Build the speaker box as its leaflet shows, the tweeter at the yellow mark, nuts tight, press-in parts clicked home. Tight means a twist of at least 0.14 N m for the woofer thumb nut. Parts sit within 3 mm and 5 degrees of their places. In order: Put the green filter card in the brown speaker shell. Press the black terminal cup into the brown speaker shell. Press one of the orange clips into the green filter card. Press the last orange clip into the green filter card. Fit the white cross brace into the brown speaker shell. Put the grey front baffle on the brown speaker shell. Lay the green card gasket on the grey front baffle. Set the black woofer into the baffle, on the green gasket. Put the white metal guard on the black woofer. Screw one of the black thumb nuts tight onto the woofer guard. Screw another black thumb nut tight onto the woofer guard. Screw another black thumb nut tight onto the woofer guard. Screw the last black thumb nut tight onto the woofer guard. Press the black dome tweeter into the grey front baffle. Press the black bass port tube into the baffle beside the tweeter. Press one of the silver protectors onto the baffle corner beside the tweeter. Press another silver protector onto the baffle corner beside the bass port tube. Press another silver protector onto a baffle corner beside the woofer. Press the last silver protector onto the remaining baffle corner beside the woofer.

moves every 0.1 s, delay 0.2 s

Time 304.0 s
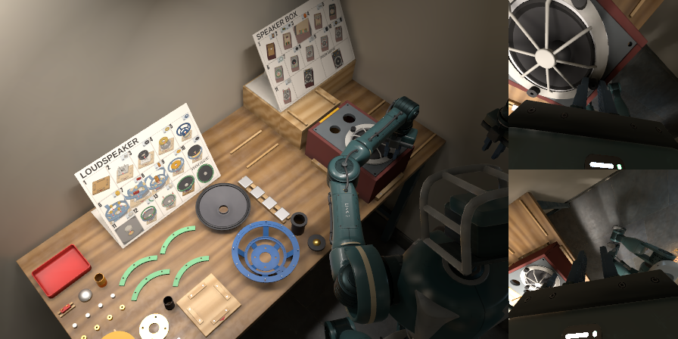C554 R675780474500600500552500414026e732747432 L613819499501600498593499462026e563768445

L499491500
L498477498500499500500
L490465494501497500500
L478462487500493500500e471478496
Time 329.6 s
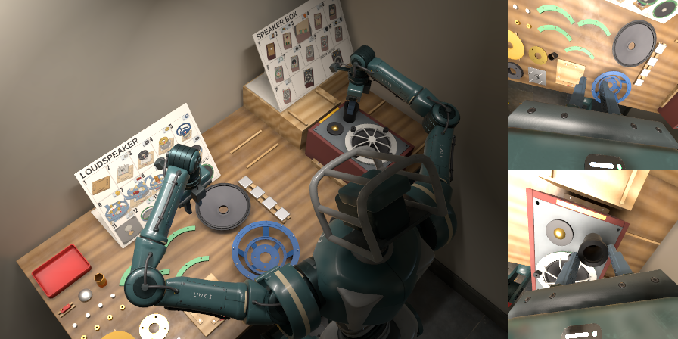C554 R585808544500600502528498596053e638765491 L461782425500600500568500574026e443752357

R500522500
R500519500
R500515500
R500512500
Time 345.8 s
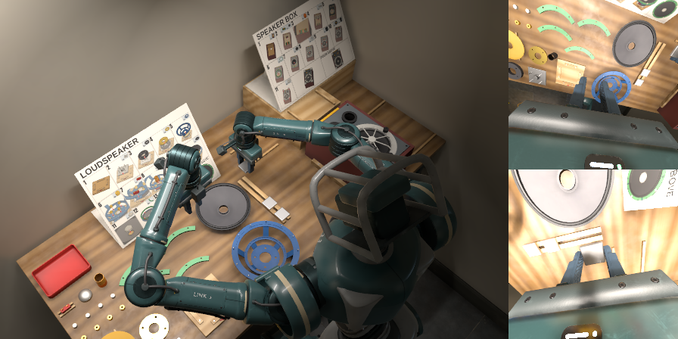C554 R496823498500600500431500573039e569769480 L461782425500600500568500574026e443752357

R537477525
R541487528
R543495529500500499500
R544499530
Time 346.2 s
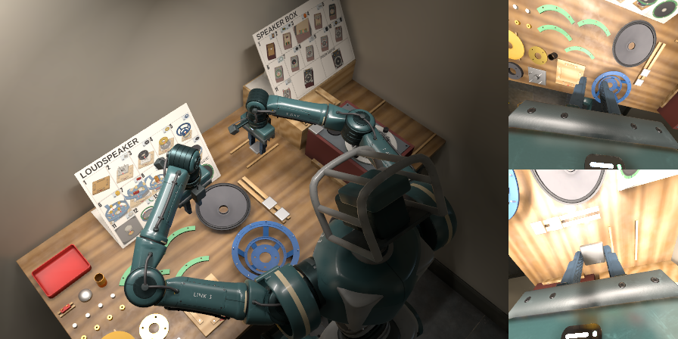C554 R507811505500600500431499573039e578764485 L461782425500600500568500574026e443752357

R543500530
R543500530
R543500529500499499500e533498506
R544500530e532497504
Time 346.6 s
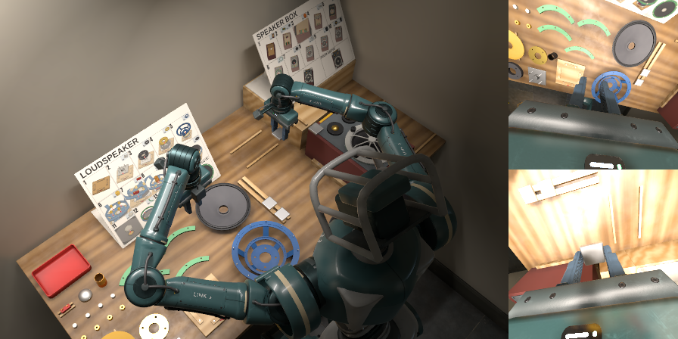C554 R527810520500600500431500573039e598764493 L461782425500600500568500574026e443752357

R543500529
R543500530
R543500530
R543500530
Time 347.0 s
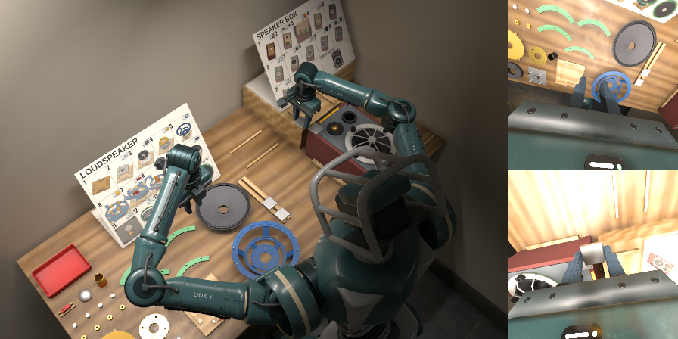C554 R546810533501600500431500572039e611763494 L461782425500600500568500574026e443752357

R543500529
R544500530
R544500530
R543500530500499499500
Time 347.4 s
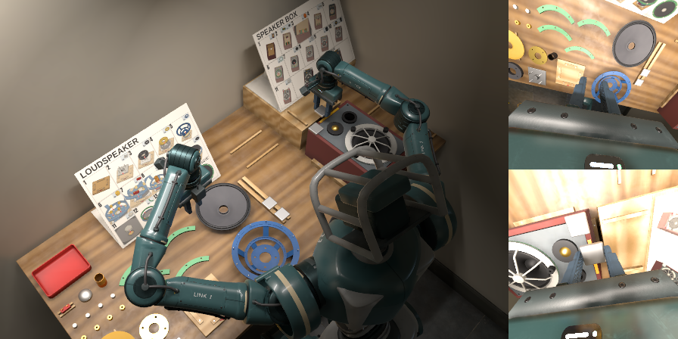C554 R563810544501600500431500572039e617764495 L461782425500600500568500574026e443752357

R540501528
R529507520
R517513512
R508510505
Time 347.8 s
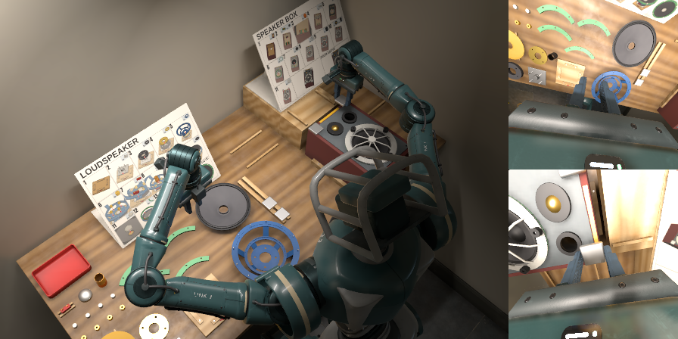C554 R583810558501600500430501571039e621764494 L461782425500600500568500574026e443752357

hold
R500500500
hold
R499501500
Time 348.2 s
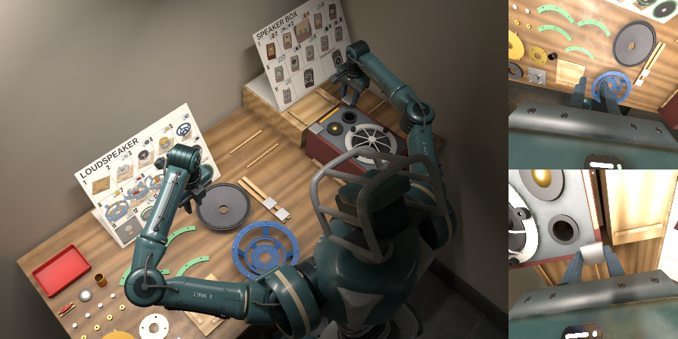C554 R586813560502600501430501571039e621766494 L461782425500600500568500574026e443752357

R499506500500501502500
R500511500499502503500
R501512500
R500509500
